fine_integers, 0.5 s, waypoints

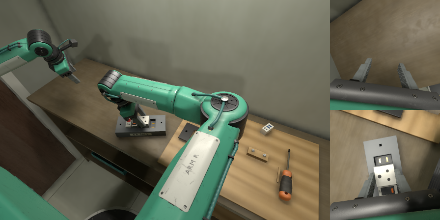R 530 26 66, 17 -31 -93, -87 -49 0, 44. L 557 408 146, 33 10 -94, -55 -79 -28, 61. Base. Camera 195 -292 635, 56 34 -76, 48 -88 -4
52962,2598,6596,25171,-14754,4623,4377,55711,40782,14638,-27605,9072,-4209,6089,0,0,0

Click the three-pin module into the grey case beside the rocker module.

53007,2679,5690,25019,-14625,4731,3382,55726,40790,14621,-27613,9074,-4217,6089,6,2,0
